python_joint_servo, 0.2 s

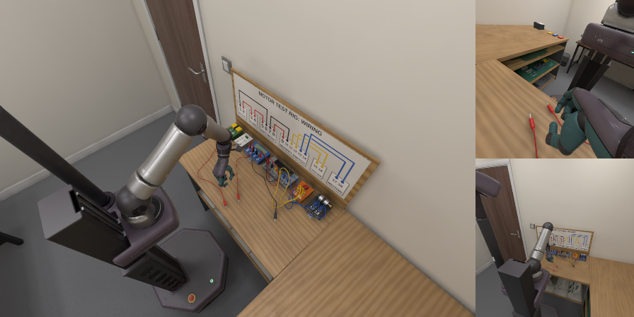R joints 2 55 20 95 145 -78 29, 433 -20 920, 10 -37 -92, -96 -27 0, 9, tips 17 30 107, 17 65 108, 7 44 74, -10 40 66, -21 39 60. Torso joints 778. Base. Camera 174 -523 1862, 33 50 -80, 78 -62 -7
arm.servo_j([0.039, 0.967, 0.345, 1.651, 2.526, -1.353, 0.511])
arm.gripper.move(0.009)
arm.move_thumb(0.017, 0.030, 0.107)
arm.move_index(0.017, 0.065, 0.108)
arm.move_middle(0.007, 0.044, 0.074)
arm.move_ring(-0.010, 0.040, 0.066)
arm.move_little(-0.021, 0.039, 0.060)
torso.move(0.778)
base.move(0.000, 0.000, 0.000)

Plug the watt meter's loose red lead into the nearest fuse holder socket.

arm.servo_j([0.039, 1.053, 0.312, 1.477, 2.610, -1.460, 0.635])
torso.move(0.777)
